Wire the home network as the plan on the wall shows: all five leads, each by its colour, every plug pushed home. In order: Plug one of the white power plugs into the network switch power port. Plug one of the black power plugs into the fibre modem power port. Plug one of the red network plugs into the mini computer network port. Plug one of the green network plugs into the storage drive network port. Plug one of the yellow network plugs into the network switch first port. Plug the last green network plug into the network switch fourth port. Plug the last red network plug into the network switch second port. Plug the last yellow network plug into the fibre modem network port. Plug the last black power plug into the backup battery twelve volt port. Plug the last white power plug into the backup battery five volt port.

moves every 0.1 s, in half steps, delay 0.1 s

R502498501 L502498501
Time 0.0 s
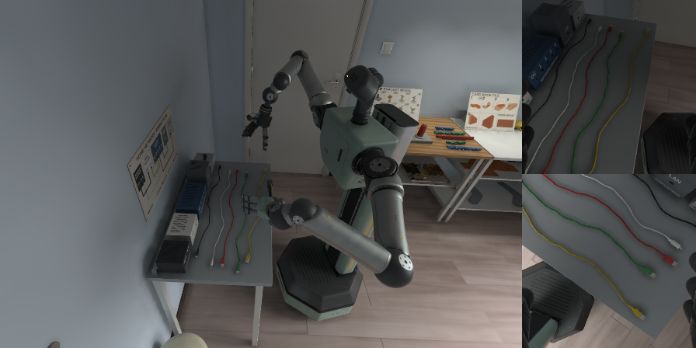C539 R504678535475595480438500578126t500425645i523574647m500574647r477574647e558600615 L511676425479554581598508520126t500576645i523426647m500426647r477426647e597655347

Li500498499r500498499
Li500490495r500490495
Li500486493r500486493
Li500480489r500480489
Li500485491r500485491
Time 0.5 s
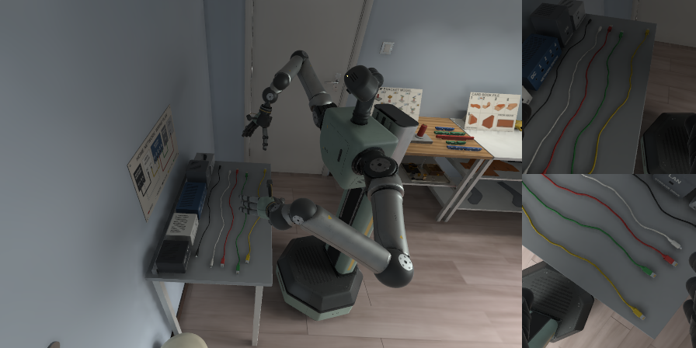C539 R504678535475595480438500578126t500425645i523574647m500574647r477574647e558600615 L511676425479554581598508520126t500576645i523415641m500426647r477415641e597655347

Li500487491r500487491
Li500491493r500491493
hold
hold
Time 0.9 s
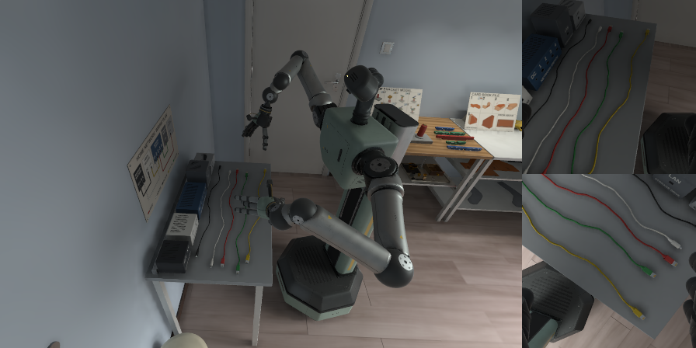C539 R504678535475595480438500578126t500425645i523574647m500574647r477574647e558600615 L511676425479554581598508520126t500576645i523399630m500426647r477399630e597655347

B501499496
B503497487
B505495475
B507492462
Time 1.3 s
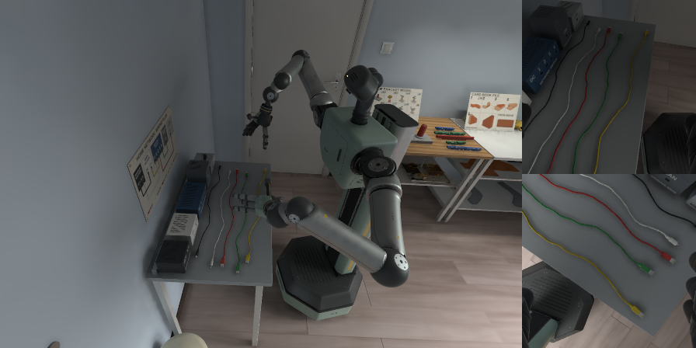C539 R505678538475595481440500580126t500425645i523574647m500574647r477574647e560600616 L508675428481554582598508518126t500576645i523398630m500426647r477398630e594655347

B510490451
B512488441
B513486435
B514484428
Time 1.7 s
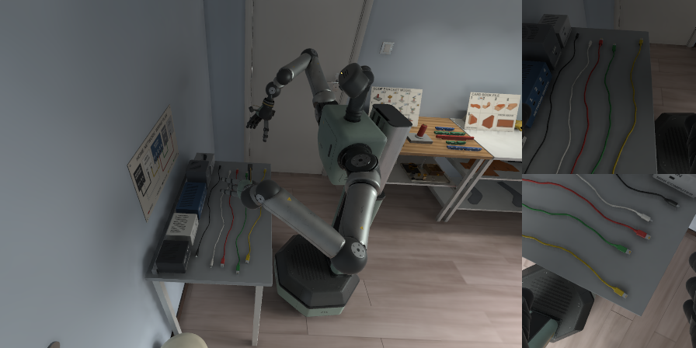C539 R508678559472595485453500588126t500425645i523574647m500574647r477574647e573600626 L494676450494554584600507503126t500576645i523398630m500426647r477398630e570655355

B515483424
B515483423
R504500502 B514484425
B514485427
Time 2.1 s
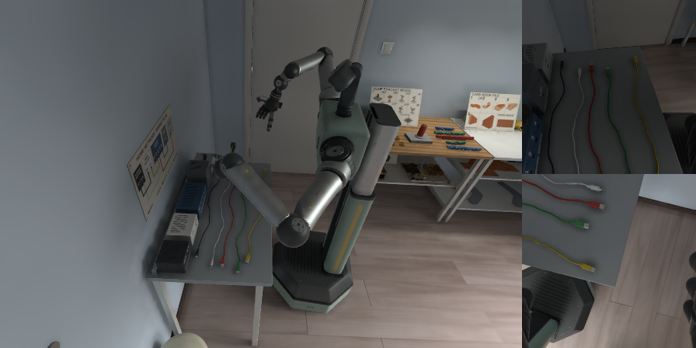C539 R518678589469595491474500596126t500425645i523574647m500574647r477574647e596600639 L480676485513554583598507480126t500576645i523398630m500426647r477398630e533655376

B513486434
B511488442
B509490451
B507492462
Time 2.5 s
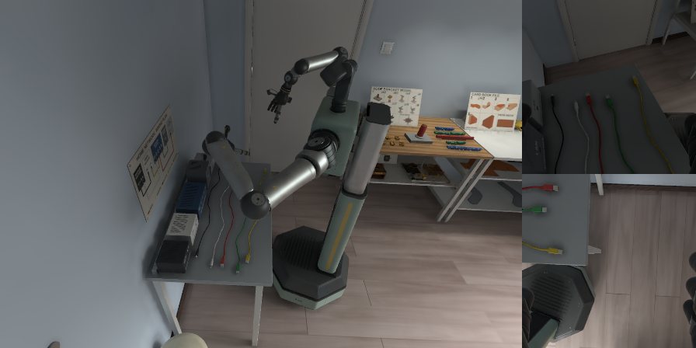C539 R532678611468595497492501600126t500425645i523574647m500574647r477574647e619600646 L475676517528555579592507462126t500576645i523398630m500426647r477398630e505655400

B505495475
B503498488
hold
hold
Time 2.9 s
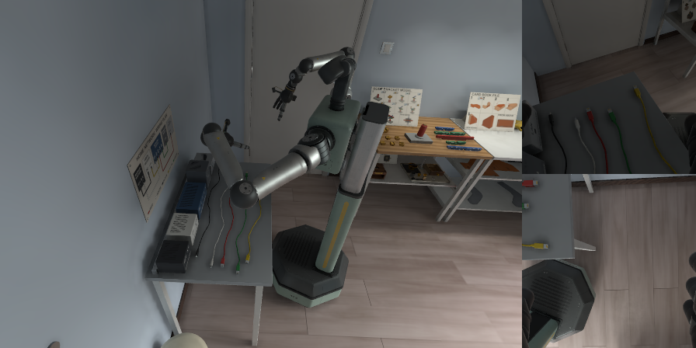C539 R538678618468595499499501600126t500425645i523574647m500574647r477574647e629600647 L475675527533555577589508456126t500576645i523398630m500426647r477398630e495655412

hold
hold
hold
L501506503502506505500t500498500m500503500
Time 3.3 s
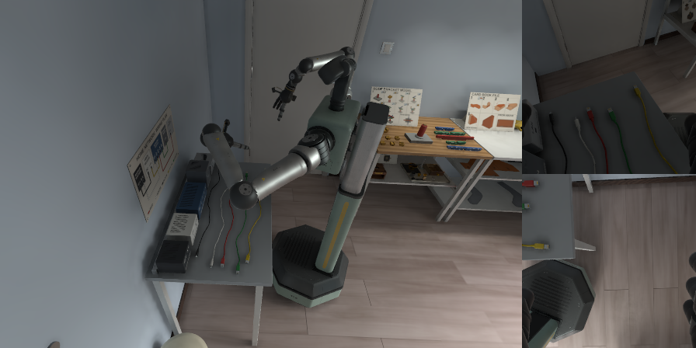C539 R538678617468595499499500600126t500425645i523574647m500574647r477574647e629600647 L475675527533554577589508456126t500576645i523398630m500426647r477398630e495655412

L499512506503512511500t500494500m500506500
L497518510506516514500t500491500m500509500
L496522512509520518500t500490500m500510500
L496526512510524521500t500490500m500510500
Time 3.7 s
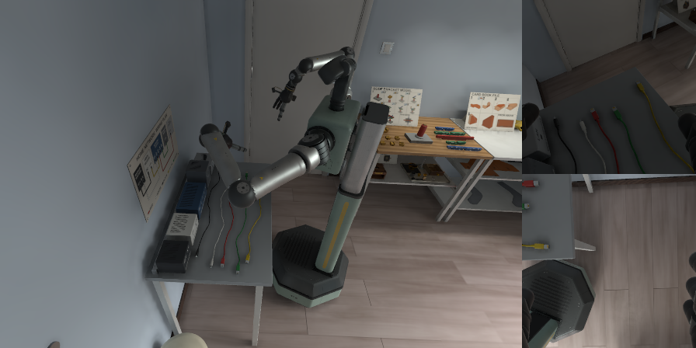C539 R537678617468595499499500600126t500425645i523574647m500574647r477574647e629600647 L474679528536555576584517448116t500568645i523398630m500434647r477398630e493656414

L495528513509526522500t500492500m500510500
L494528512509526522500t500493500m500510500
L493528514509526522500t500494499m500511500
L494528515508526524500t500494499m500511499e480488530
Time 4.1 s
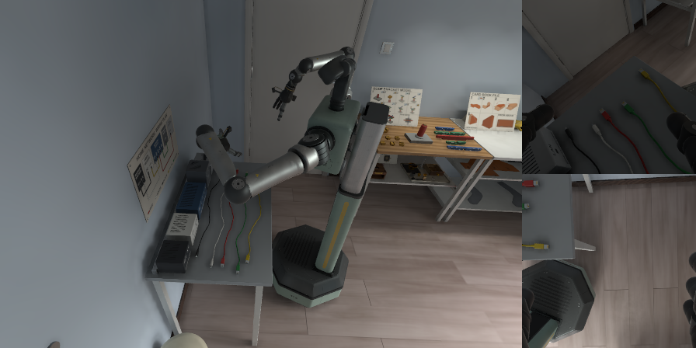C539 R538678618468595499499500600126t500425645i523574647m500574647r477574647e629600647 L472685531541557572568533435094t500559646i523398630m500447647r477398630e489657419

L496526516508526524500t500493499m500511495e481482528
L495526513508526524500t500492500m500511491e483486529
L495528513509526522500t500491500m500511487e483484529
L494526515509528522500t500491497m500510489e484476532
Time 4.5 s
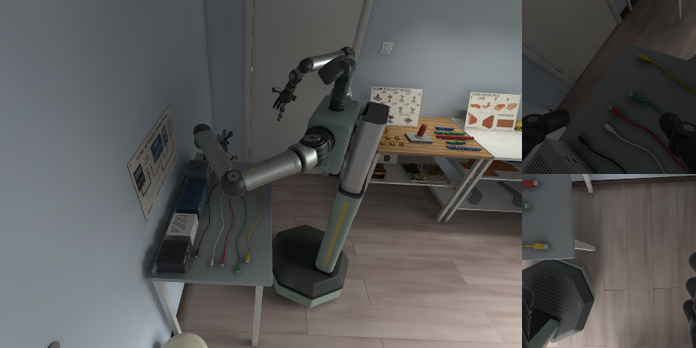C539 R538678618468595499499500600126t500425645i523574647m500574647r477574647e629600647 L471692534544561566547548426072t500551645i523398630m500462640r477398630e485655425

L495526513506528523500t500491494m500510493
L495526513506526523500t500491491m500510497
L497526514506526523500t500491488m500509499e484484535
L495526513506528523500t500491489e488478537
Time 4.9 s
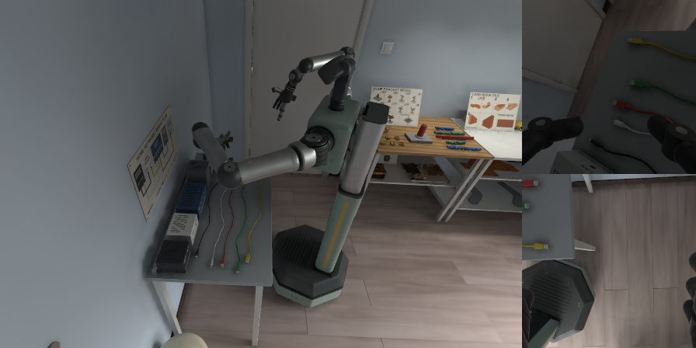C539 R538678618468595499499500600126t500425645i523574647m500574647r477574647e629600647 L469698537546565560522557421047t500539638i523398630m500474631r477398630e482651432

L495524513506528523500t500491493m500504500e485478537
L495526513507528522500t500492497
L495524513506528523500t500493499
L498524513504528522500t500494500
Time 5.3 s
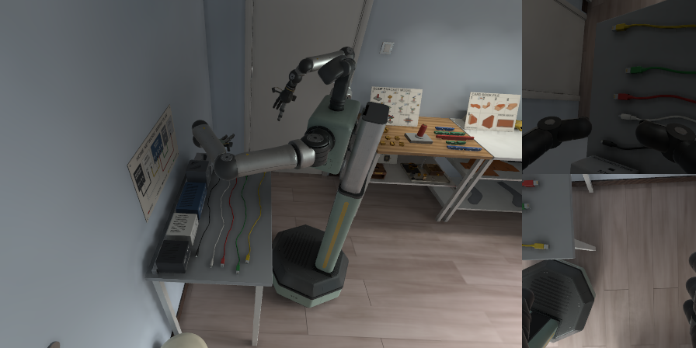C539 R538678618468595499499500600126t500425645i523574647m500574647r477574647e629600647 L468704540547571553494562422032t500529629i523398630m500479631r477398630e479647439

L495524513504528522500t500498500m500501499
L495526513504528522500t500495498i500501500m500508496r500501500
L496524512504528522500t500499500i500499499m500501500r500499499
L498524513502530521500t500497501m500498501
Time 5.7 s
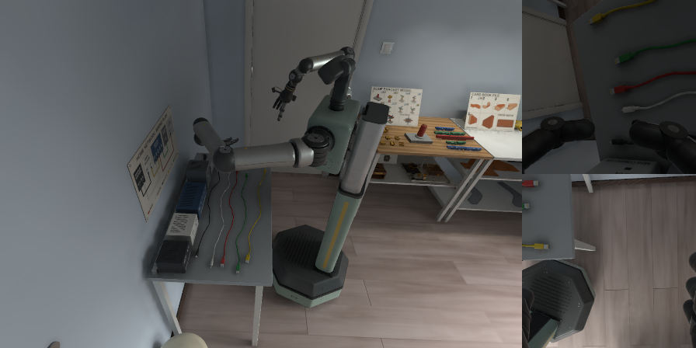C539 R538678618468595499499500600126t500425645i523574647m500574647r477574647e629600647 L466710543544578545467561427023t500524628i523400632m500483629r477400632e476645447

L498524513503530520500t500498501i500497498m500496502
L498524513503530520500i500496497r500496497
L497526510502530521500i500498498
L497524510501528521500r500499498
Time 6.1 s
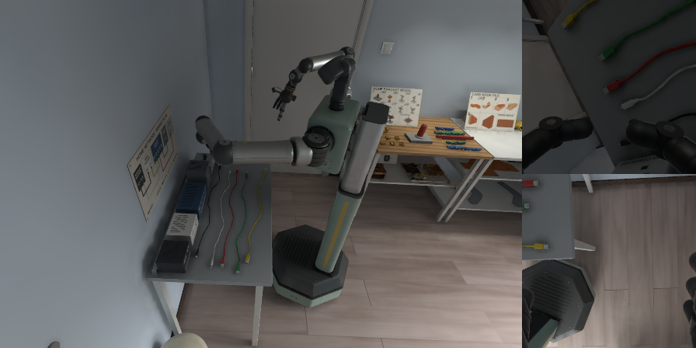C539 R538678618468595499499500600126t500425645i523574647m500574647r477574647e629600647 L465716546541583536443555439024t500522629i523398629m500480631r477398630e475643455

L497524510501530521500i500499499
L498524508501530521500
L499526506501530521500r500499500
L501526507499530520500r500501501e500484536
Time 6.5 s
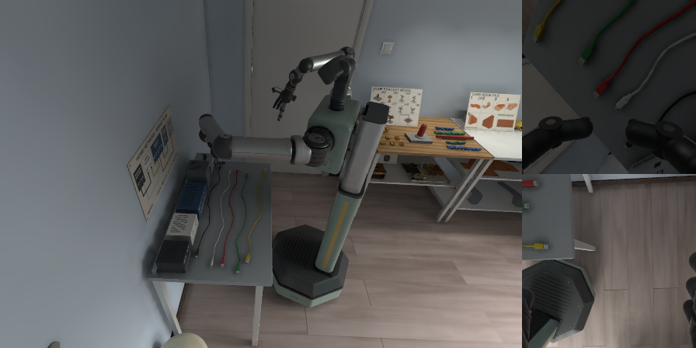C539 R538678618468595499499500600126t500425645i523574647m500574647r477574647e629600647 L464722548535589528423545454024t500522629i523399631m500480631r477398629e474641463

L501526507500532518500r500500501
L500524504500532518500
L501524503499530520500
L502526501497530519500
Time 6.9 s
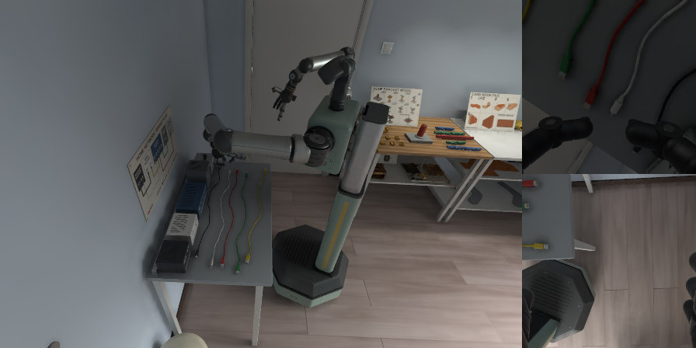C539 R538678618468595499499500600126t500425645i523574647m500574647r477574647e629600647 L463728549528594519409533474024t500522629i523399630m500480631r477397629e474638470

L503526499495530518500
L503522499496528516500
L503518499497524514500
L503516499498520513500
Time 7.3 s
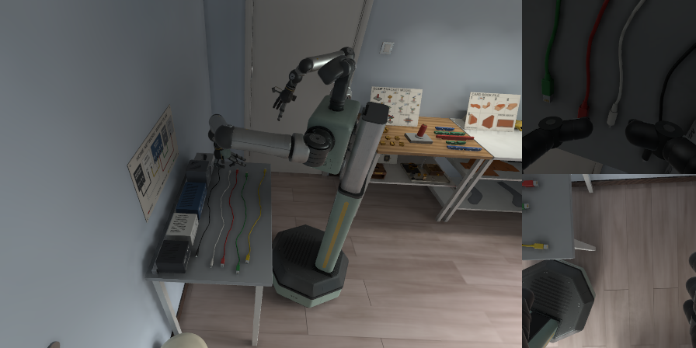C539 R538678618468595499499500600126t500425645i523574647m500574647r477574647e629600647 L463733549519598510402520493024t500522629i523399630m500480631r477397629e475637476

L503514499497518510500
L503512499498516508500
L501510498498512508500
L501508498497510505500
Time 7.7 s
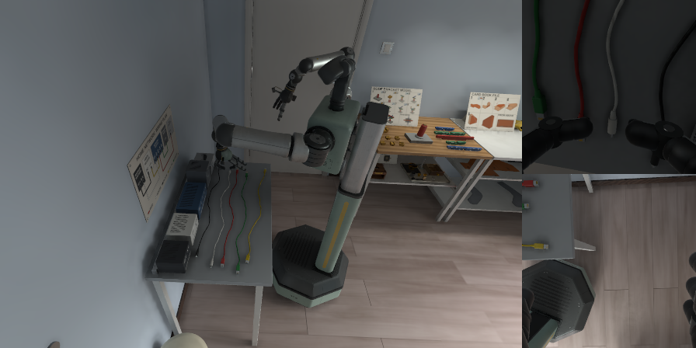C539 R538678618468595499499500600126t500425645i523574647m500574647r477574647e629600647 L463737549514599506401513506024t500522629i523399630m500480631r477397629e475637479

L501506498498510504500
hold
L502500496501502503500
hold
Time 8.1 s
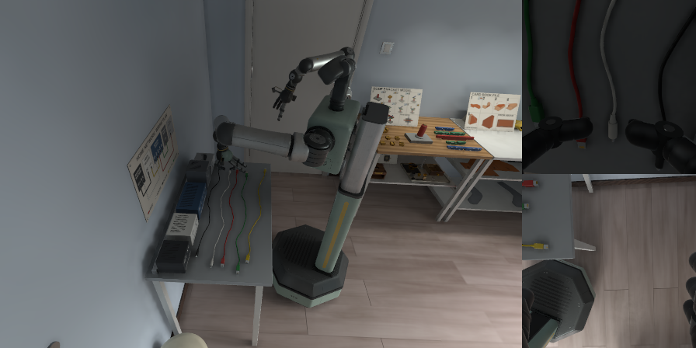C539 R538678618468595499499500600126t500425645i523574647m500574647r477574647e629600647 L463738549511599504401511511024t500522629i523399630m500480631r477397629e476637481

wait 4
L502498496
hold
hold
hold
L503510511
L507524526
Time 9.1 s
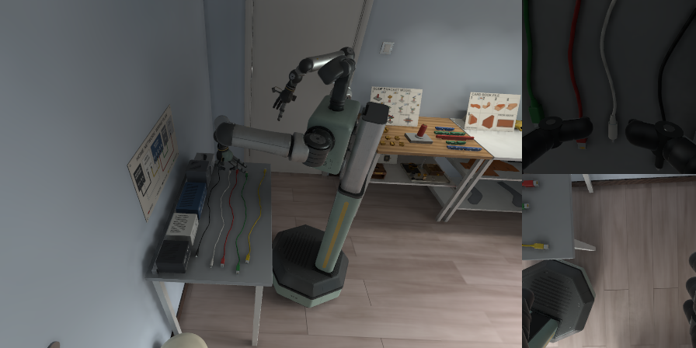C539 R538678618468595499499500600126t500425645i523574647m500574647r477574647e629600647 L463738549511599504401510511024t500522629i523399630m500480631r477397629e476637480

L509536539498502499500
L508540545
L508536542500502500500
L508530533
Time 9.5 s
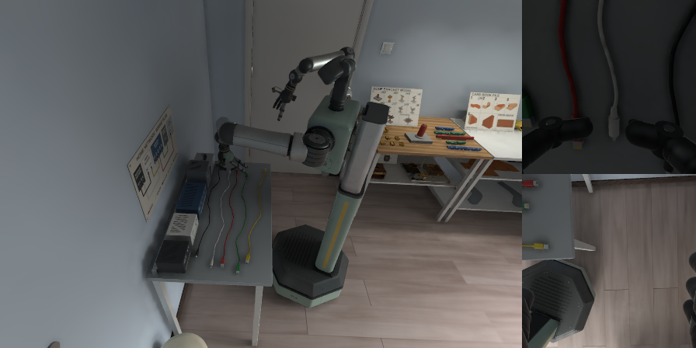C539 R538678618468595499499500600126t500425645i523574647m500574647r477574647e629600647 L464745557511599503401511512024t500522629i523399630m500480631r477397629e478642490

L506522523
L505518516
L503508508
hold
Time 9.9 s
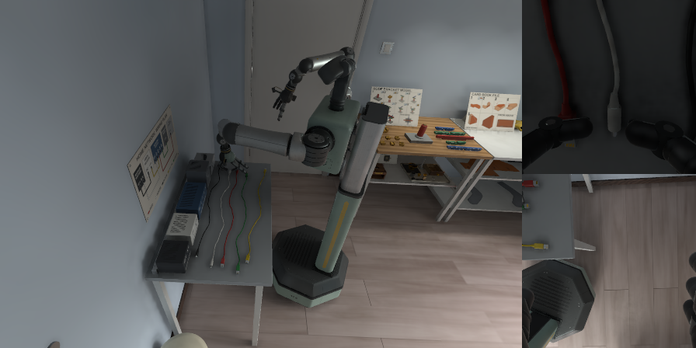C539 R538678618468595499499500600126t500425645i523574647m500574647r477574647e629600647 L465750563511599503401511513024t500522629i523399630m500480631r477397629e480646497

hold
hold
L499500497t500499499i500499499m500502499
L497506496500496500500t500495498i500501500m500508497r500502502
L498508495500494500500t500499499i500499499m500502499r500501500
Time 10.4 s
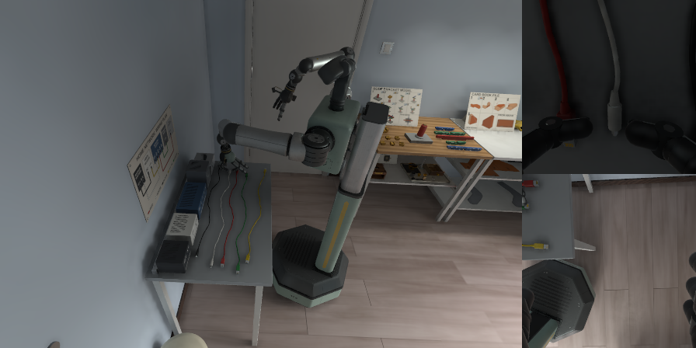C539 R538678618468595499499500600126t500425645i523574647m500574647r477574647e629600647 L465751564511599503401510513024t500522629i523399630m500480631r477397629e480646498

L500508496502494501500t500495498i500500499m500508497r500502502
L501508498502492501500t500500501i500496496m500497502r500499499
L501510498500492500500t500501501m500497502r500496497
L501508498500494500500i500498498r500497497
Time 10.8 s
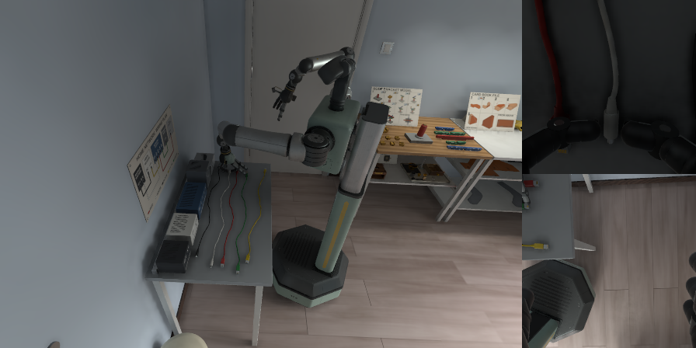C539 R538678618468595499499500600126t500425645i523574647m500574647r477574647e629600647 L465753563511599504401510508014t500518628i523402633m500486629r477400632e480648497

L501508498500494500500
L501510498i500501500
L501498498500500500500i500499499
L502498496502500501500
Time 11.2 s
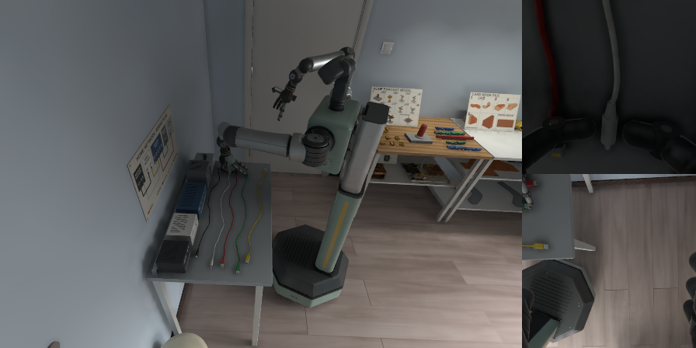C539 R538678618468595499499500600126t500425645i523574647m500574647r477574647e629600647 L464755563511599505401511504019t500519628i523402633m500482631r477398629e480650497

Li500496496
Li500495495
L501498498i500497497
Lt500500501i500497497
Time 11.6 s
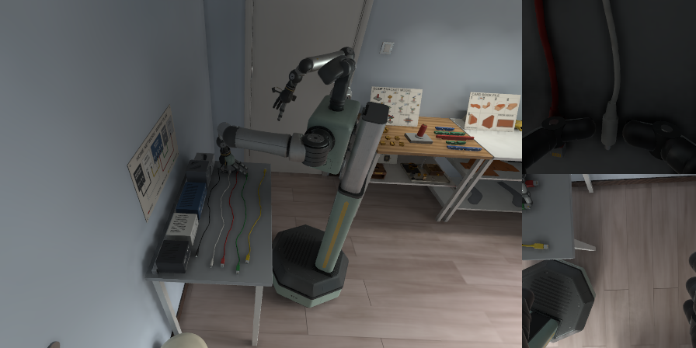C539 R538678618468595499499500600126t500425645i523574647m500574647r477574647e629600647 L465754563511599505401511504020t500520628i523402633m500482631r477397629e480650497

Li500496496
L503502499500500500500i500495495
L503506499501500498500
L501498498500500500500i500495494
L502498496500500500500i500495494
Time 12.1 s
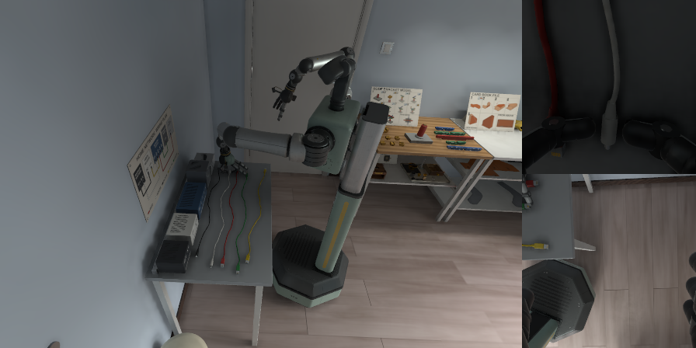C539 R538678618468595499499500600126t500425645i523574647m500574647r477574647e629600647 L464754563511599505401511504020t500519628i523401633m500482631r477397629e480650497

L501498498i500494494
Li500497497
hold
Li500498498
Li500496496
Lt500496500i500496496m500504500
L501500498t500495500m500505500
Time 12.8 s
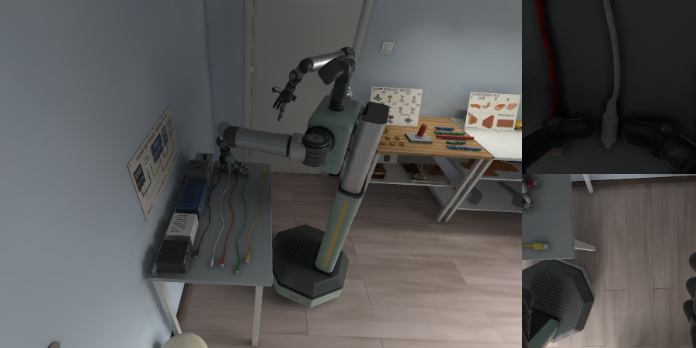C539 R538678618468595499499500600126t500425645i523574647m500574647r477574647e629600647 L465754563511599505401511504020t500520629i523402633m500482631r477397629e480650497

Lm500505500
Lt500496500m500505500
Lt500497500m500505500
Lt500497500m500505500
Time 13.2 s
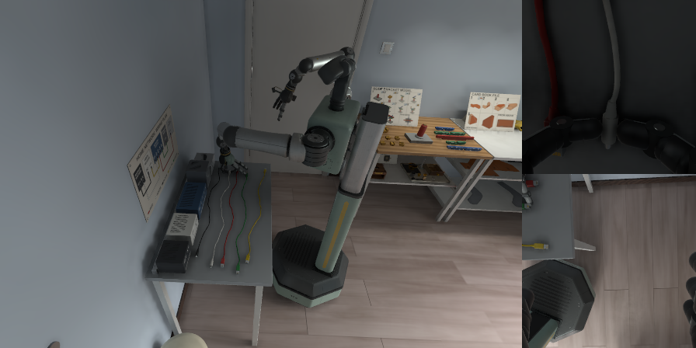C539 R538678618468595499499500600126t500425645i523574647m500574647r477574647e629600647 L465754564511599505401511504009t500515629i523402633m500488631r477397629e480650497

Lt500497498i500496497m500507496r500501501
Lt500490492i500499499m500518486r500505504
Lt500483486i500502502m500527476r500506505
Lt500482485i500506505m500528475r500506505
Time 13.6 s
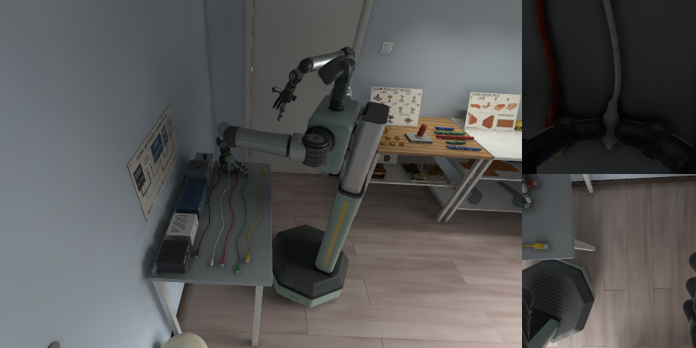C539 R538678618468595499499500600126t500425645i523574647m500574647r477574647e629600647 L465754563511599505401511504005t500513628i523401632m500490630r477400631e480650497

Lt500481486i500506505m500530475r500506505
Lt500481487i500507505r500506505
Li500508506r500507505
Lt500481486r500507504
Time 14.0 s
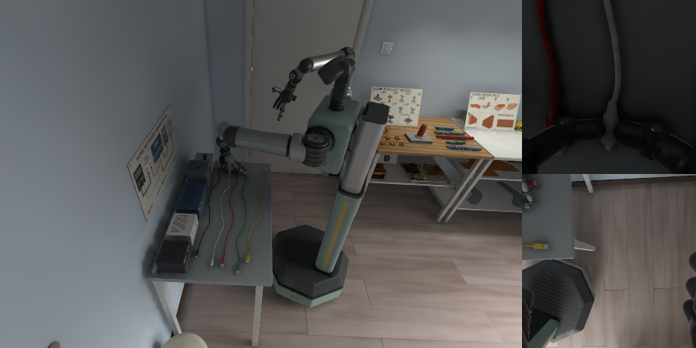C539 R538678618468595499499500600126t500425645i523574647m500574647r477574647e629600647 L465754563512599505401512504004t500512628i523404635m500490630r477407637e480650497

Lm500530474r500506504
Lr500506504
L502488496502498501500i500506504r500506503
L502468496503494499500r500503501
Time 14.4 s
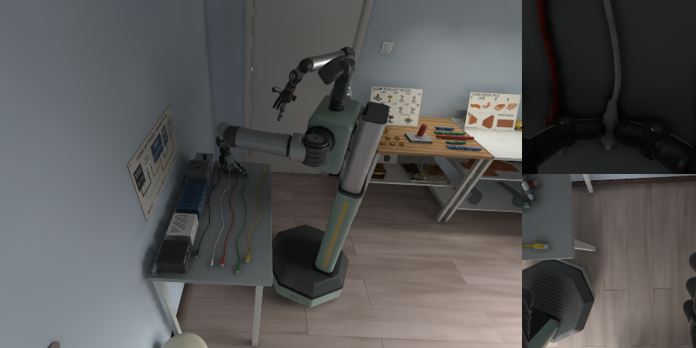C539 R538678618468595499499500600126t500425645i523574647m500574647r477574647e629600647 L465754563512599505401512503004t500512628i523406637m500490630r477414642e480650497

L500442496504488497500
L499424493506480492500i500503502r500503501
L497420480510472489500i500504502r500505502
L497428458511468488500
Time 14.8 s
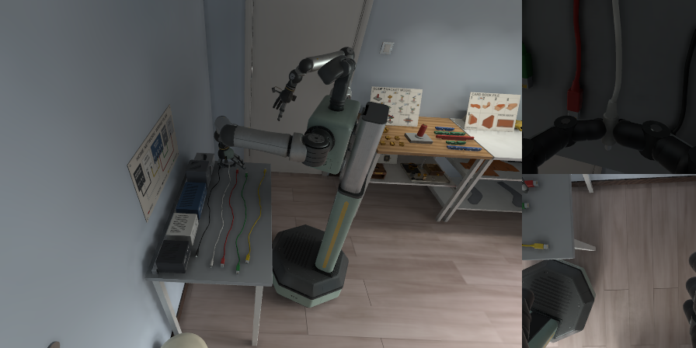C539 R538678618468595499499501600126t500425645i523574647m500574647r477574647e629600647 L465741563515598511402516492004t500512628i523412641m500490630r477419643e478645491

L494448438511466488500
L494472425511466488500i500503501
L495490423509468487500i500504502m500530473
L493496422510468485500
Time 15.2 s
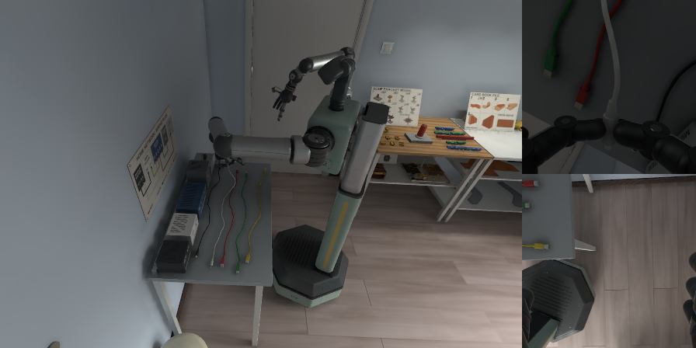C539 R538678618468595499499501600126t500425645i523574647m500574647r477574647e629600647 L464732550520595523408526470004t500512628i523417643m500490630r477422645e474643468

L492498424512468486500i500504502e510514393
L494500425511468488500
L495500426511468488500
L495502427511468488500
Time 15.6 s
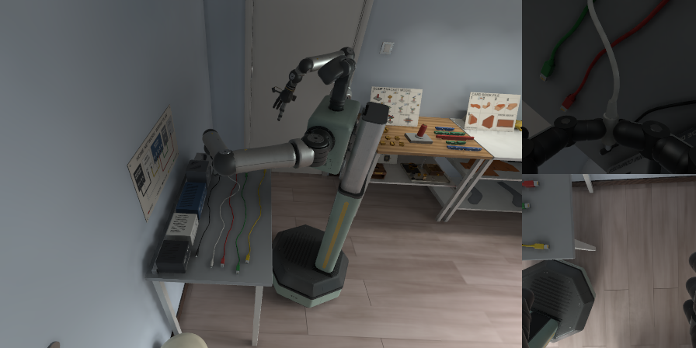C539 R538678618468595499499501600126t500425645i523574647m500574647r477574647e629600647 L463732534521591536421538451004t500512628i523421645m500490630r477422645e477646444

L492502428509468487500
L494502429509466487500
L495502430511468488500
L495502427511468488500
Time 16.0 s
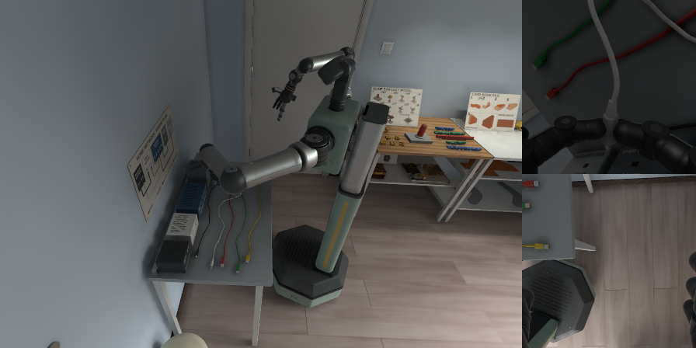C539 R537678617468595499499500600126t500425645i523574647m500574647r477574647e629600647 L462732519519585549440549437004t500512628i523421645m500490630r477422645e485650424

L493502427511466488500
L495502427512466486500
L495504426512468486500
L493504422511468488500
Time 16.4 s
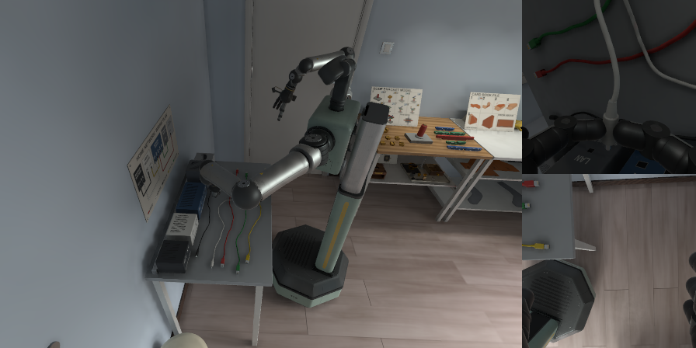C539 R538678617468595499499500600126t500425645i523574647m500574647r477574647e629600647 L461733503513579560462560430004t500512628i523421645m500490630r477422645e497651408

L488508422511468488500
L485514420511468488500
L478524426510468489500
L470532435508470488500
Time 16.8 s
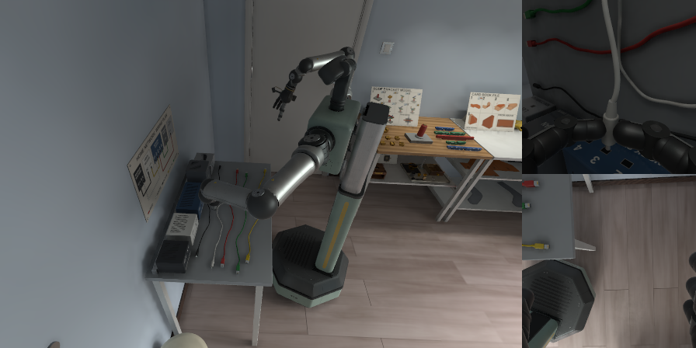C539 R538678617468595499499500600126t500425645i523574647m500574647r477574647e629600647 L458736486505573569485568428004t500512628i523421645m500490630r477422645e510650396

L468536452507478490500
L470536467505488496500
L478532477503494499500
L483522485
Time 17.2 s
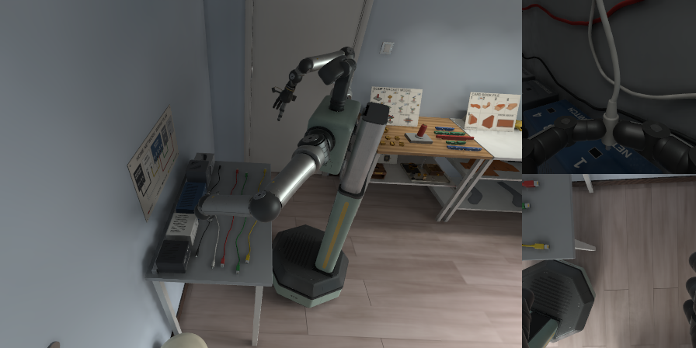C539 R537678617468595499499500600126t500425645i523574647m500574647r477574647e629600647 L451743476499569572499572431004t500512628i523421645m500490630r477422645e512651395

L489512490
hold
hold
hold
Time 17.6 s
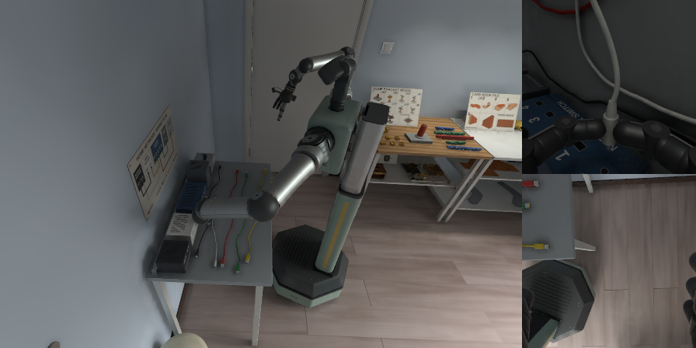C539 R537678617468595499499500600126t500425645i523574647m500574647r477574647e629600647 L449746474498569572499572431004t500512628i523421645m500490630r477422645e511652396

hold
L502498501
L503498504
hold
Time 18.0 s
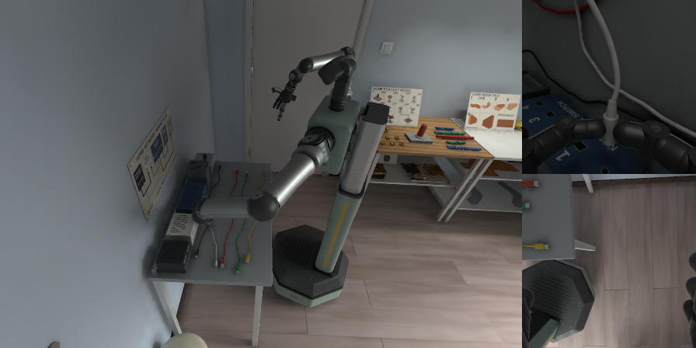C539 R537678617468595499499500600126t500425645i523574647m500574647r477574647e629600647 L449746474498569572499572431004t500512628i523421645m500490630r477422645e511652396

L502496501
hold
hold
hold
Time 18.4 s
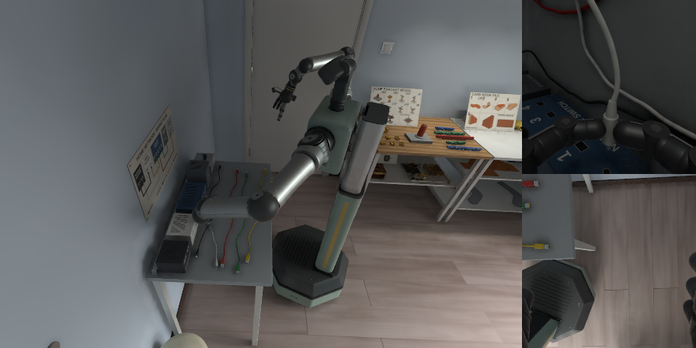C539 R537678617468595499499500600126t500425645i523574647m500574647r477574647e629600647 L449746475498569572499572431004t500512628i523421645m500490630r477422645e511652396

hold
hold
hold
Lt500482487i500501500m500531472
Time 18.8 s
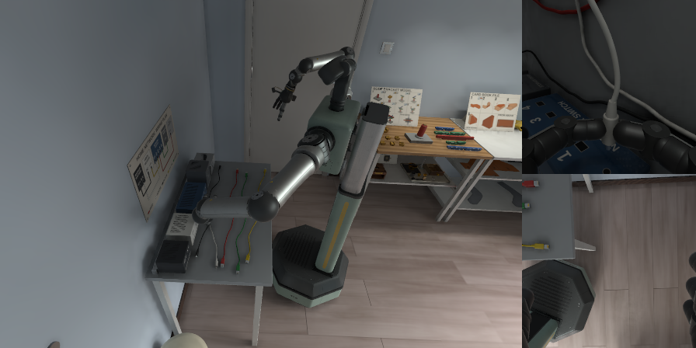C539 R537678617468595499499500600126t500425645i523574647m500574647r477574647e629600647 L449746475498569572499572431004t500512628i523421645m500490630r477422645e511652396

hold
hold
hold
L496500500
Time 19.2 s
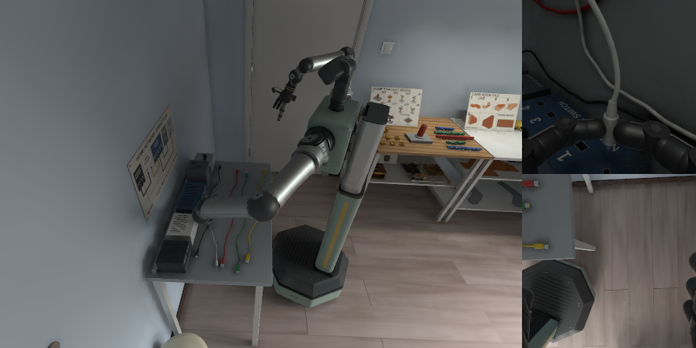C539 R537678617468595499499500600126t500425645i523574647m500574647r477574647e629600647 L449746475498569572499572431004t500512628i523423645m500490630r477422645e511652396

L490500502
L486498502
L486498502
L487500500
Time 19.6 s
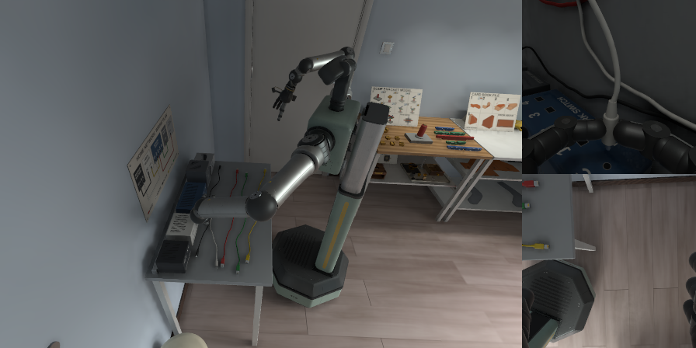C539 R537678617468595499499500600126t500425645i523574647m500574647r477574647e629600647 L447746475498569572499572431004t500512628i523422645m500490630r477422645e510653397

L488500501
L486498502
L486498502e487498511
L488498501
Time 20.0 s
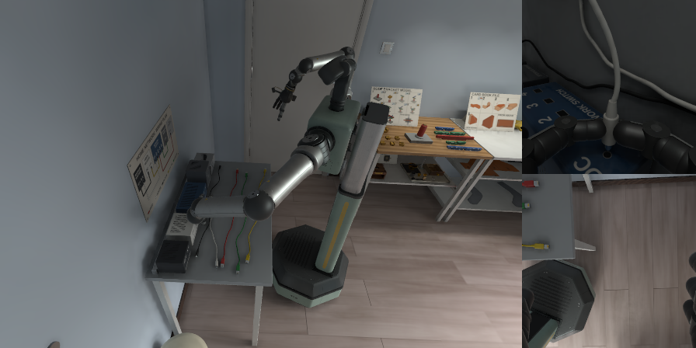C539 R537678617468595499499500600126t500425645i523574647m500574647r477574647e629600647 L443746475498569572499572431004t500512628i523422645m500490630r477422645e508654399

L488498501
L493498501
hold
hold
